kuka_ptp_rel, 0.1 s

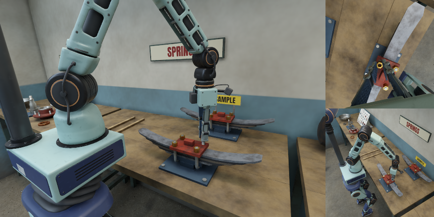R joints 53 24 15 119 -9 39 -161, 342 -269 138, 0 1 -100, -79 -62 0, 18. Torso joints 380. Base. Camera -233 -484 431, 79 54 -29, 55 -83 -6

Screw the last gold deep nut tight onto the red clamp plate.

PTP_REL {A1 0.03, A2 0.29, A3 -0.09, A4 0.28, A5 -0.16, A6 -0.56, A7 0.05}
GRIP(0.3)
